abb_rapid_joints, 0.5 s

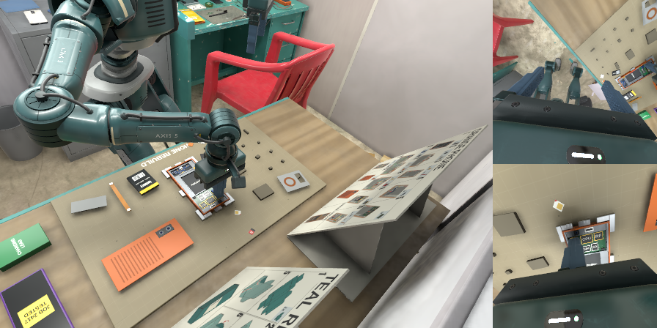R joints 59 71 -67 99 80 -85 62, 433 -396 31, 0 1 -100, -57 -82 -1, 0. L joints 111 6 -86 83 -70 98 -101, 413 -47 274, 0 0 -100, 0 -100 0, 110. Torso joints 404. Base. Camera 543 -834 614, -9 69 -72, 96 25 12
T_ROB_R: MoveAbsJ [59.4,70.6,-67.0,99.0,79.7,-85.2,61.6], vmax, fine, tool0;
T_ROB_R: g_MoveTo 0.0;
T_ROB_L: MoveAbsJ [111.1,5.6,-86.4,82.6,-69.8,98.0,-100.9], vmax, fine, tool0;
T_ROB_L: g_MoveTo 110.0;
Set_torso [404.1];
Set_base [0.0,0.0,0.0];

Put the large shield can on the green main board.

T_ROB_R: MoveAbsJ [59.9,71.4,-66.3,107.8,80.3,-88.0,60.7], vmax, fine, tool0;
T_ROB_R: g_MoveTo 25.0;
T_ROB_L: MoveAbsJ [111.1,5.6,-86.3,82.5,-69.7,98.1,-100.9], vmax, fine, tool0;
